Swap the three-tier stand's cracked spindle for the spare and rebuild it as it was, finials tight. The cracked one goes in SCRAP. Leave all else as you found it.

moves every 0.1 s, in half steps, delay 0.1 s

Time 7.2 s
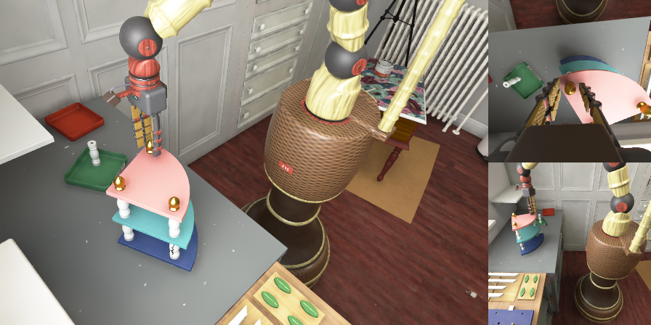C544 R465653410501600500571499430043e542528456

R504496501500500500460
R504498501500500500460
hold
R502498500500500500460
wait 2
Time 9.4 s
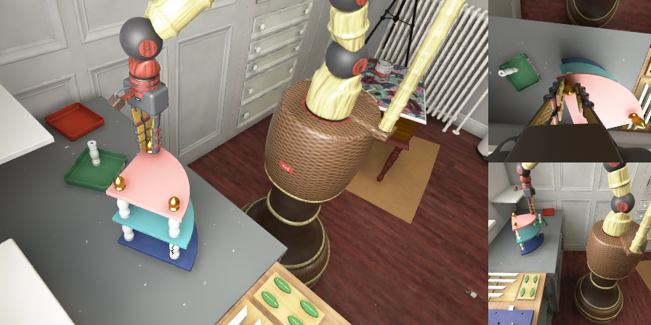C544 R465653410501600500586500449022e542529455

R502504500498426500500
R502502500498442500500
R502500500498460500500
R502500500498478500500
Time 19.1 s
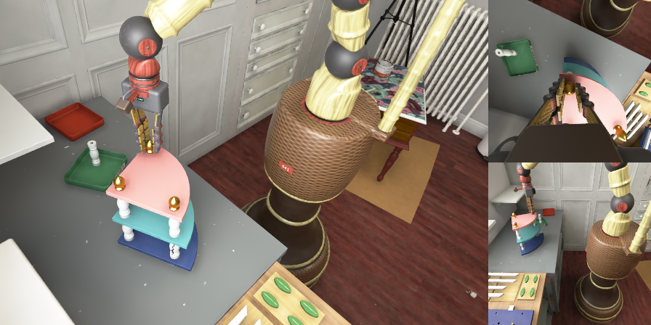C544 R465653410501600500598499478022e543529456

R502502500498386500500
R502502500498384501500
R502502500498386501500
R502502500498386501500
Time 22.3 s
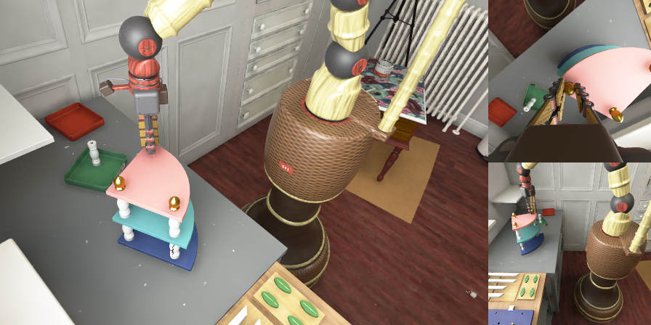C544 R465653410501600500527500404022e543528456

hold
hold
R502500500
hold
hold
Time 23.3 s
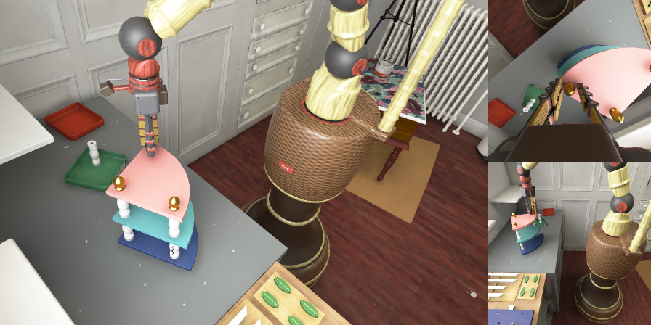C544 R465653410501600500526499403034e542529456

R504498501502564500500
R504496501502590500500
R502496500502606500500
R502496500500610500500
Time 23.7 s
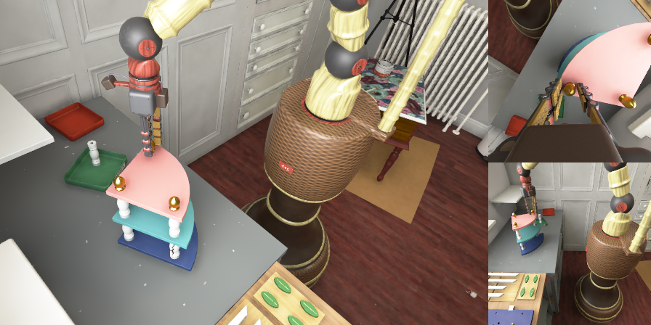C544 R465653410501600500486500401034e543528456

R502498500500612500500
R501496502500614500500
R502496500500614500500
R502496500500614498500
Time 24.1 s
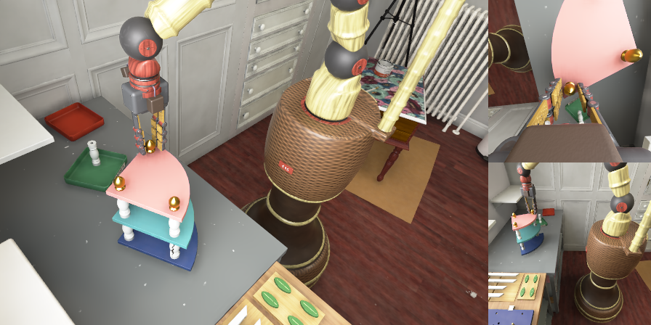C544 R465653410501600500421500439034e543528456

R504496501500612498500
R501496502502612499500
R501496502502614500500
R502496500502614500500
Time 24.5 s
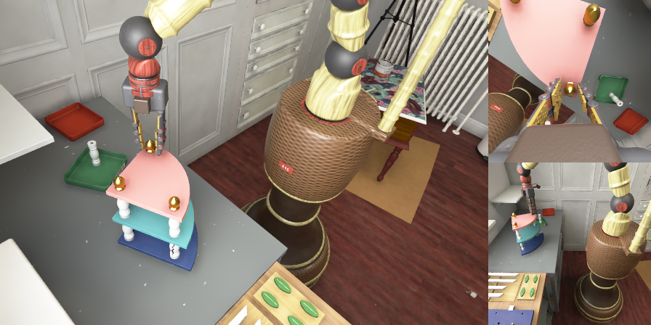C544 R465653410501600500401501512034e543528456

R504496501500614500500
R504496501500612500500
R502496500500614500500
R502494500500614498500
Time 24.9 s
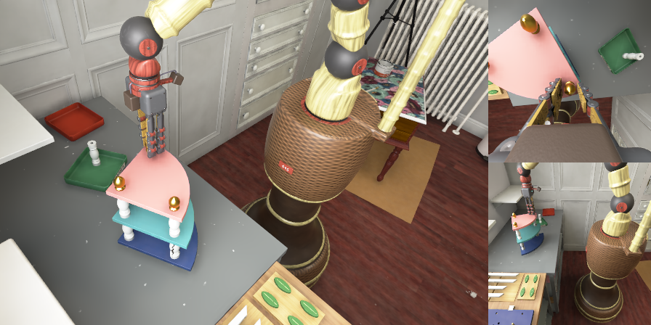C544 R465653410501600500438500579034e543528456

R502496500500614498500
R501496502500612500500
R501496502502612500500
R504494501500614500500
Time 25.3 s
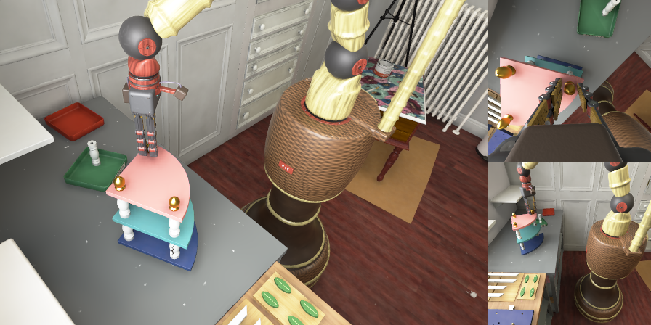C544 R465653410501600500502500600034e543528456

R502496500500614500500
R502496500500614500500
R502496500500612498500
R502496500500612498500
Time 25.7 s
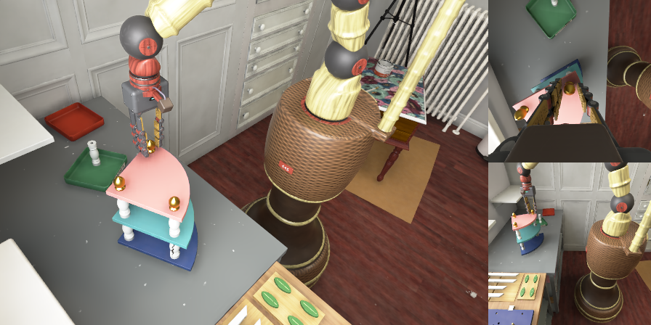C544 R465653410500600500579500562034e543528456

R501496502500614500500
R503496503502612500500
R504496501502602500500
R502496500500586500500
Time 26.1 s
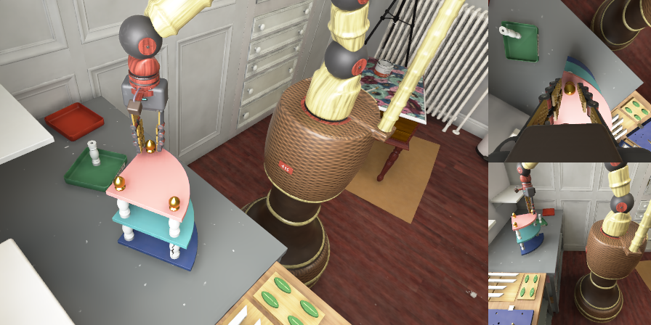C544 R465653410501600500599499489034e543528456

R502498500500562500500
R502498500500538500500
R504496501500518500500
R502496500
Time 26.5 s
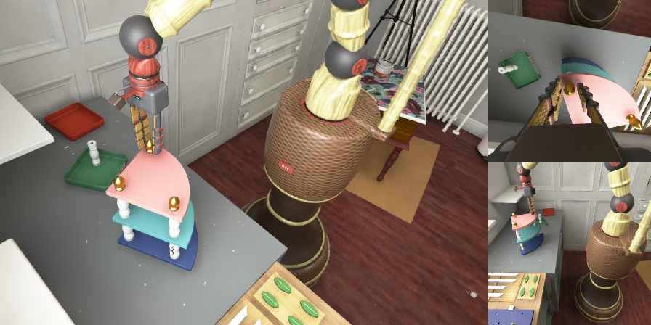C544 R465653410501600500584499445034e543529456

hold
hold
R502496500500500500466
hold
hold
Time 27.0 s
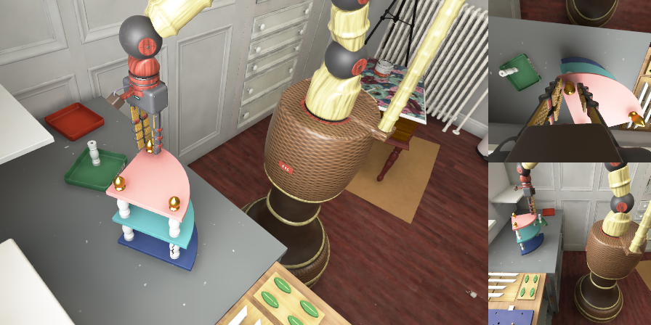C544 R465653410501600500582499443034e543528456

hold
hold
hold
R501496502500496500500
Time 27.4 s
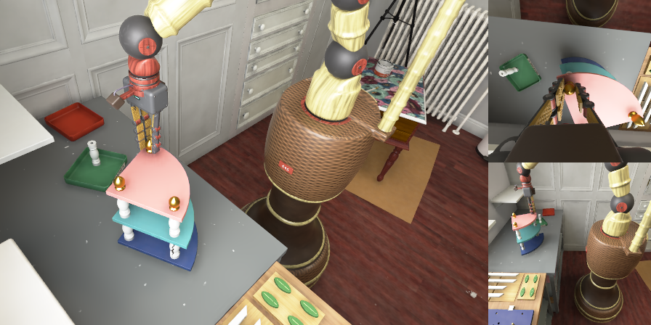C544 R465653410501600500582499443023e543528456

R501498502500484500500
R502498500500468500500
R502500500500440500500
R502502500500414502500
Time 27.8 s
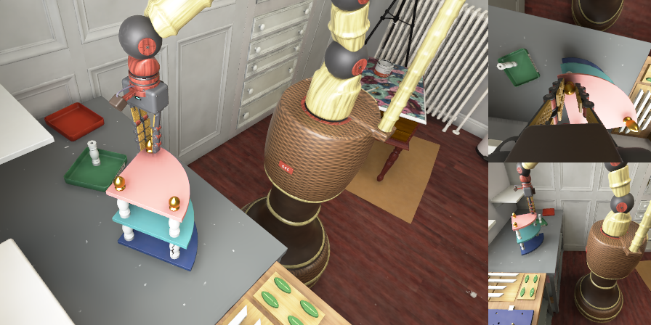C544 R465653410501600500590499456022e543529456

R502502500498396501500
R502502500498388501500
R502502500500386502500
R502502500500386502500
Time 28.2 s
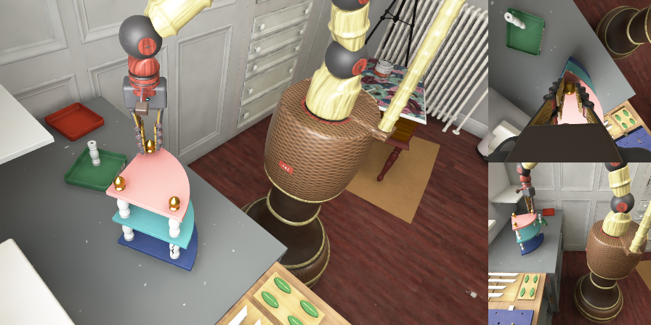C544 R465653410501600500597499526022e543529456

R502502500498386501500
R502502500498386501500
R502502500498386501500
R502502500498386501500
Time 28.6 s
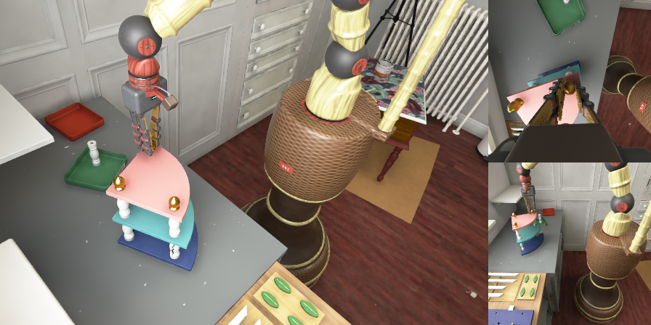C544 R465653410501600500551499586022e543529456

R502502499498386501500
R502502499498386501500
R502502499498386501500
R502502499498386501500
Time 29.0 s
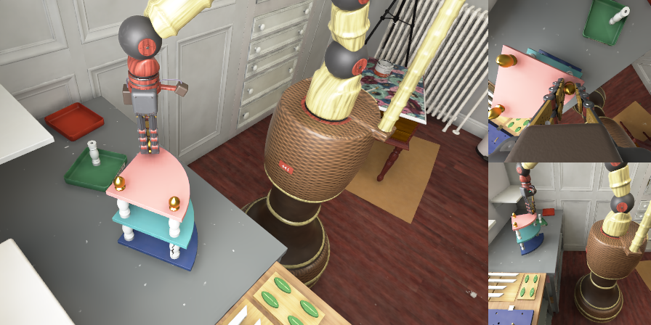C544 R465653410501600501475499597022e543529455

R502502500496386499500
R502502500496386499500
R502502500498386500500
R504500501498386500500
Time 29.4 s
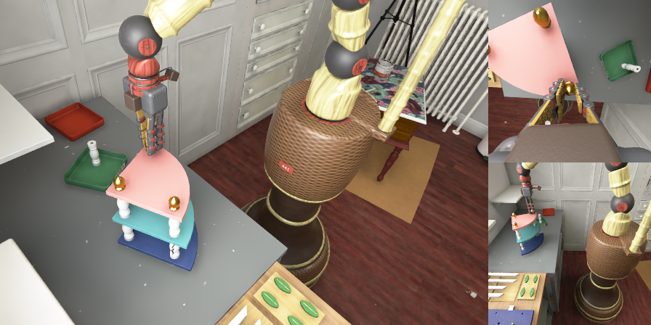C544 R465653410500600500414500551022e543529456

R504500501498386500500
R504500501498386500500
R504500501498386500500
R504500501498386500500
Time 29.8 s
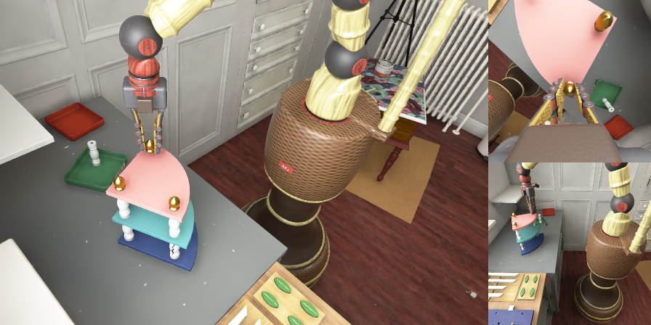C544 R465653410500600500401500485022e543529456

R504500501498386500500
R502500500498386500500
R502500500498386500500
R502500500498388500500
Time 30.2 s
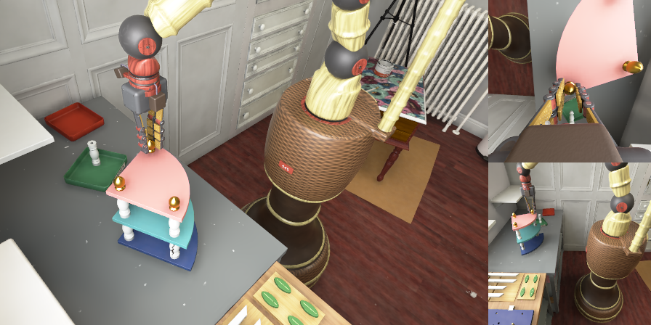C544 R465653410501600500449500414022e543529456

R502500500498398501500
R502500500498412501500
R502500500500436502500
R502500500500458500500
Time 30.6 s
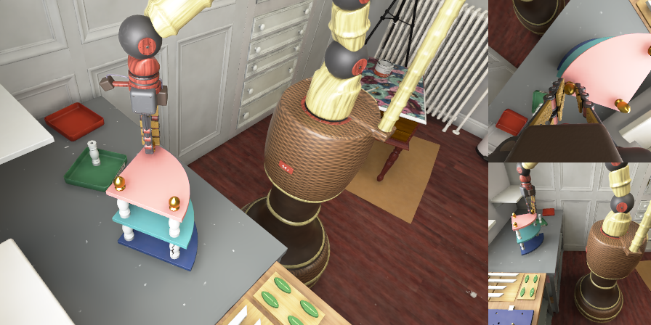C544 R465652410501600500514500401022e543529456

R502500500500478500500
hold
hold
R502500500498502500512
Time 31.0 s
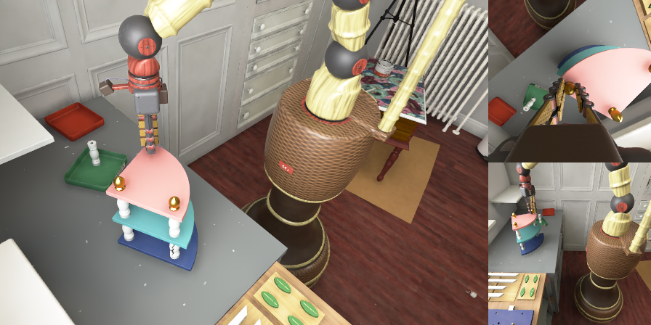C544 R465652410501600500527500404022e543529456

hold
hold
hold
hold
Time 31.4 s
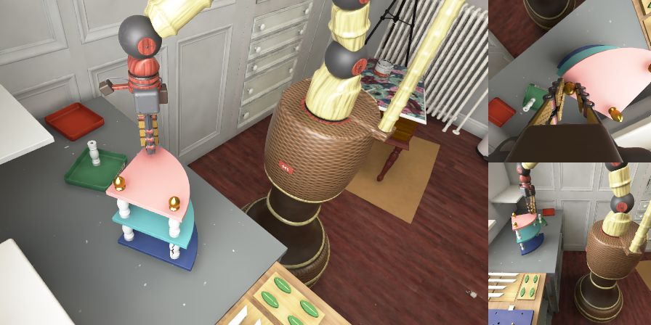C544 R465653409501600500527499404026e543529456

hold
hold
hold
R502498500500502500500
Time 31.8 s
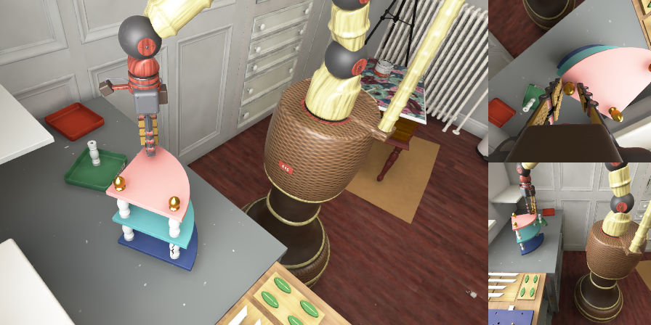C544 R465653410501600499527499404034e543529456

R502498500502514500500
R502498500502532500500
R502496500500562500500
R504496501500588500500
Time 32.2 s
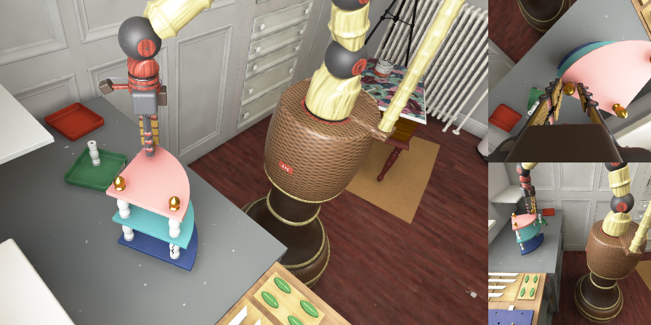C544 R465653409501600500512500401034e543529456

R503494503500604500500
R503496503502610500500
R502496500502612500500
R502498500500614500500
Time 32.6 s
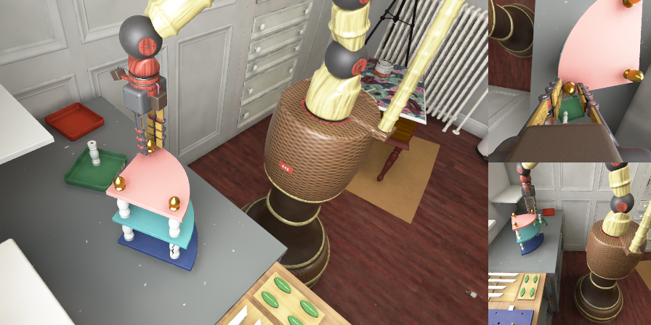C544 R465653410501600500444500417034e543529456

R502496500500614500500
R501496502500614498500
R502494500500612498500
R502496500500614500500
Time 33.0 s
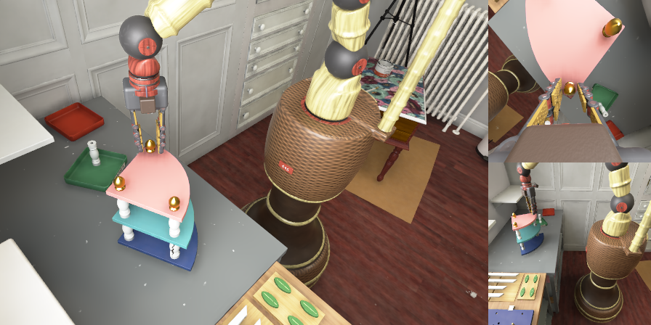C544 R465653410501600500402501481034e543529456

R502496500502614500500
R503496503502614499500
R502496500500612498500
R502496500500612500500
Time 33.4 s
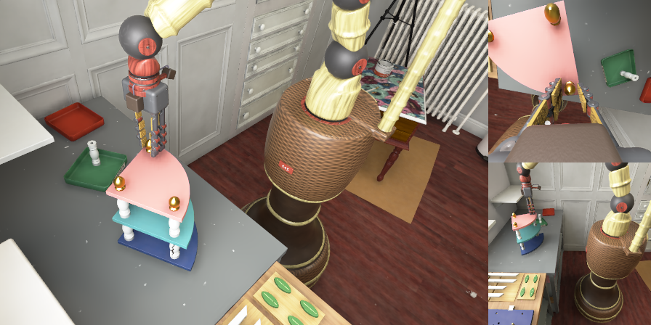C544 R465653410501600500417501556034e543529456

R502496500500614500500
R503496503500614500500
R503496503500614498500
R502496500502612499500
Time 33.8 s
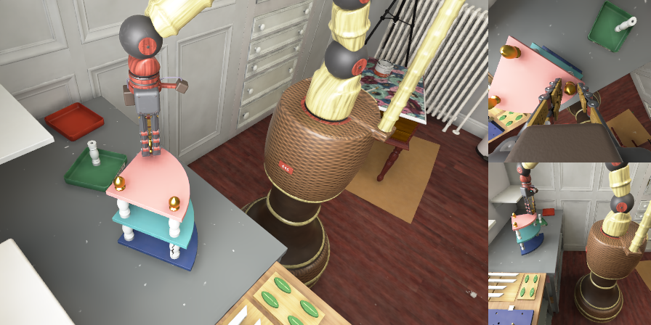C544 R465653410500600499481501598034e543529456

R502496500502612499500
R502496500500614500500
R502496500500614500500
R502496500500614500500
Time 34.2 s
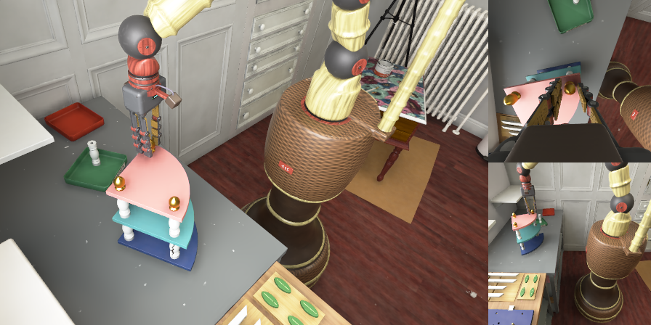C544 R465652410501600500556500583034e543529456

R502496500502612500500
R502496500502614500500
R504496501500614500500
R504496501500612500500
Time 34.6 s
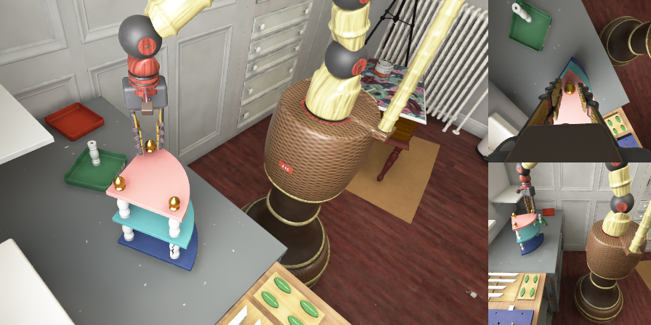C544 R465652410501600500596499529034e543529456

R503496503500602500500
R501496502500588500500
R502498500500564500500
R502496500500542500500
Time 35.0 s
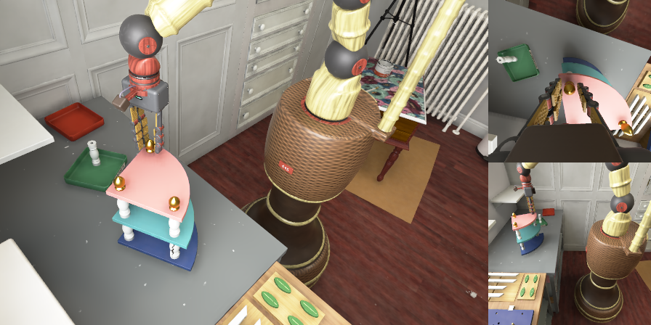C544 R465652410501600500592499460034e543529456

R502496500500520500500
hold
hold
R502498500500500500466
hold
